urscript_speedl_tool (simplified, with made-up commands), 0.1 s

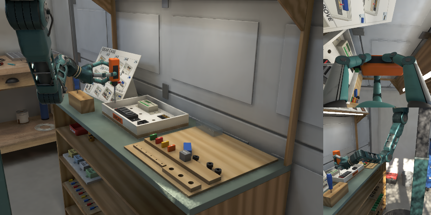R -239 341 1530, 96 1 28, 13 -89 -44, 43, tips 0 -25 149, 20 11 148, -37 21 153. Base. Camera 1389, 0 32 95, 100 1 0

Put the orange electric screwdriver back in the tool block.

speedl(in_tool([0.137, -0.003, -0.156, 0.15, 0.26, 0.01]), a=5)
rq_move(208)
set_thumb([0.000, 0.023, -0.010])
set_index([-0.028, -0.014, -0.010])
set_middle([0.027, -0.016, -0.015])
set_base([0.000, 0.000, 0.00])
